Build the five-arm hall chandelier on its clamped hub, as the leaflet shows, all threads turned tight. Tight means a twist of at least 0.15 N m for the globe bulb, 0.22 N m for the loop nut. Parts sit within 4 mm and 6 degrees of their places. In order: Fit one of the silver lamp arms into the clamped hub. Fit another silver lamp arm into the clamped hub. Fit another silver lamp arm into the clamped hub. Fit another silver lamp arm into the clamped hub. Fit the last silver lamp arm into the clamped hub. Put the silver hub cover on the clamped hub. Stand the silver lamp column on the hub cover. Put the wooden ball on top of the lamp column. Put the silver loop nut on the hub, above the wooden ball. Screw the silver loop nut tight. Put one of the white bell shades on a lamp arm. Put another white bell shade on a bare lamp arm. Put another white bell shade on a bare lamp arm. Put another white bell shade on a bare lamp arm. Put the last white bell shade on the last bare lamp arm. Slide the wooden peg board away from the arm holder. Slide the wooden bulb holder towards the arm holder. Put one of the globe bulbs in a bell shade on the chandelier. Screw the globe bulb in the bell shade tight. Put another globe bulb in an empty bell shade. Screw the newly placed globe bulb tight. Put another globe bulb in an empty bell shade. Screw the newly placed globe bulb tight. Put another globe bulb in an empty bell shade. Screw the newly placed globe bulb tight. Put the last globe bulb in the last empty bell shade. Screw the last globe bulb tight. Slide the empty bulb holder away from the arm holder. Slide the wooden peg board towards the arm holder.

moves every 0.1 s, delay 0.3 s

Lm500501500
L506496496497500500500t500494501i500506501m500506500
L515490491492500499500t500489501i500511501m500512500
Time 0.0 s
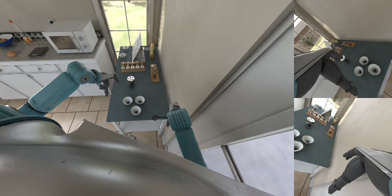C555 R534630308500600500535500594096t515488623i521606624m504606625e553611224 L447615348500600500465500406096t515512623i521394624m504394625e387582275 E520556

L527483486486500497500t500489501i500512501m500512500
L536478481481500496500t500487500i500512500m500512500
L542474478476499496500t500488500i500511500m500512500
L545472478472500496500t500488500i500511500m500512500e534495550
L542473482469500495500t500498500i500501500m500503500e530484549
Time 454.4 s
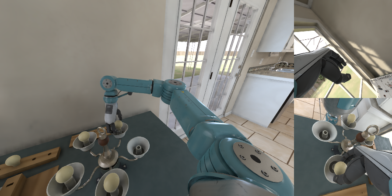C525 R462586353501591542498542409052t515513624i522581625m504580625e527539348 L344460193454582534567557452030t516476624i521431625m504431625e412498158 E446525

R503500503501444500500
R502500503500444500500
R501501504500448500500
R500500503500466500500
hold
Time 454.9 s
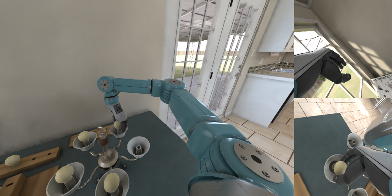C525 R462586353462591519581542459052t515513624i522581625m504580625e528539348 L344460193454582534567557452030t516476624i521431625m504431625e412498158 E446525

hold
R500500499500500500500
hold
R500500500t500507500i499495500m500495500
R500500500500501500500
Ri500495500m500495500
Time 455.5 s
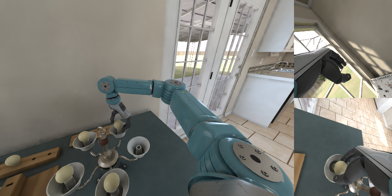C525 R463586353458591507589542485052t515513624i522581625m504580625e528539348 L344460193454582534567557452030t516476624i521431625m504431625e412498158 E446525

Rt500505500i500495500m500495500
Rt500499500i500495500m500495500
Ri500495500m500495500
Ri500499500m500495500
Rt500506499i500497499m500500499
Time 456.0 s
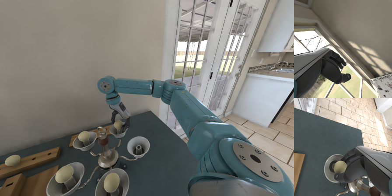C525 R463586353458591507589542484039t515519625i521574626m504572625e528539348 L344460193454582534567557452030t516476624i521431625m504431625e412498158 E446525

R499499499500512500500t501515498i500493499m500498499
R499500498500534500500t501517497i500491498e498496499
R498500497500550500500t502514497m500496499
R498500497500555500500t502514497i499490498m500495499
R497500497500556500500t502515497i499489498m500494499
R497500497500557500500e502498500
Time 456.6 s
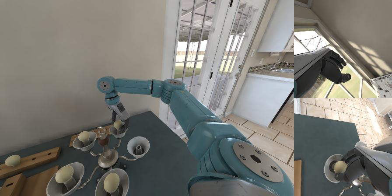C525 R462586353467591527570542442036t515521624i522572625m504572625e527538348 L344460193454582534567557452030t516476624i521431625m504431625e412498158 E446525

R496500498500557500500t502517496i499488497
R496500499500557500500
R496500500500556500500t503519496i499488497m500494498
R496500501500556500500i499488497e508496500
R496500501500557501500t503521495i499487497
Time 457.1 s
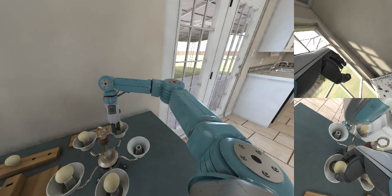C525 R462586353502590542496543410035t515521624i522572625m504570625e527538348 L344460193454582534567557452030t516476624i521431625m504431625e412498158 E446525

R497500502500557501500
R498500503500556500500
R498500503500556500500e510495500
R498500503500557501500
R499500503500557501500
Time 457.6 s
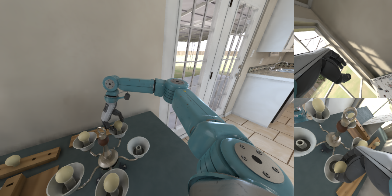C525 R461586353538590521421543457035t515521624i521572625m503570625e531538348 L344460193454582534567557452030t516476624i521431625m504431625e412498158 E446525

R500500504500556500500
R501500504500556500500e506496500
R502500503500557501500e507493499
R503500503500557501500
R503500502500557500500
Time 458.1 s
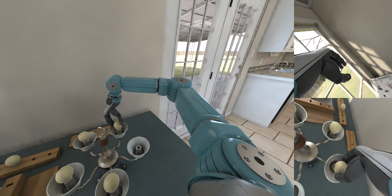C525 R461586353537590479422543545035t515521624i521571625m503570625e535535348 L344460193454582534567557452030t516476624i521431625m504431625e412498158 E446525

R503500501500557500500
R503500501500557500500e496497500
R504500500500557500500
R504500499500556500500e493496499
R504500498500556500500e492493498
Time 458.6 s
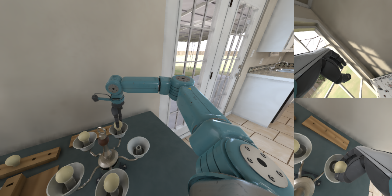C525 R462586354500590457499543590035t515521624i521572625m503570625e536534348 L344460193454582534567557452030t516476624i521431625m504431625e412498158 E446525

R503500498500557499500
R503500497500557499500
R502500498500545500500
R501500499500523500500
hold
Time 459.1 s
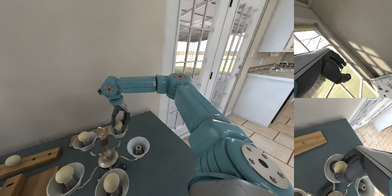C525 R462587354462590480581543541035t515521624i521572625m503570625e532532348 L344460193454582534567557452030t516476624i521431625m504431625e412499158 E446525

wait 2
Rt502510498i499493499m501497499
Rt499500500i500499500m500499500
Rt500499500i500501500m500501500
R500500500500497500500t500499500i500502500m500502500
R498500502500478500500t500499500i500502500m500503500
R497500503500456500500t500498500i500503500m500503500e506500501
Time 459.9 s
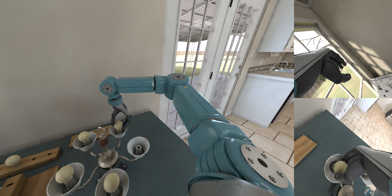C525 R462587354460591485585543531037t515520624i521572626m504571625e531533348 L344460193454582534567557452030t516476624i521431625m504431625e412499158 E446525

R497500503500445500500t500492500i500507500m500509500
R497500502500443500500t500494500i500506500m500507500
R496499501500444500500t500496500e508500500
R496500500500444500500m501501500
R496500499500444500500
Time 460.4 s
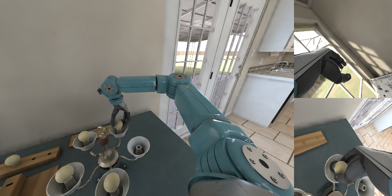C525 R462586354480590462542543580051t515513624i521579626m503580625e534533348 L345459193454582534567557452030t516476624i521431625m504431625e413497159 E446525

R496501499500443500500
R496500499500443501500
R497500497500444501500e502503501
R498500496500444500500
R498499496500444500500
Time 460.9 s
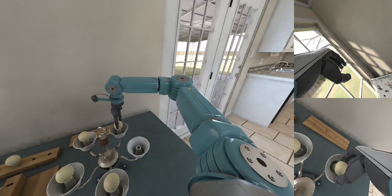C525 R461587354522590463453543578053t515513624i521581626m504581625e536535348 L344460193454582534567557452030t516476624i521431625m504431625e412499158 E446525

R499499496500444500500e495502500
R501500496500443500500e493502500
R501500496500443500500e491503500
R501501497500443500500e490504500
R502500497500443500500
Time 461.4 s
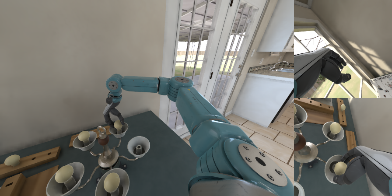C525 R461586353542591499409542501053t515513624i521581626m504581625e534536348 L345459193453582534567557452030t516476624i521431625m504431625e413498159 E446525

R503500497500444500500
R503500498500444500500e491500499
R504501499500444500500
R504500499500443500500
R504500499500443500500
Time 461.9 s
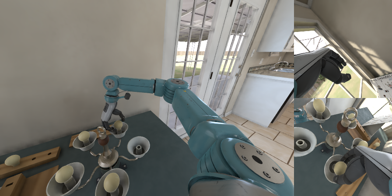C525 R462586353522591536453542423053t515513624i521581626m504581625e529538348 L344460193454582534567557452030t516476624i521431625m504431625e413498158 E446525

R503500501501443500500e497498499
R504501502501444500500
R504500503500444500500
R503500503500444499500
R502500504500444499500e502498500
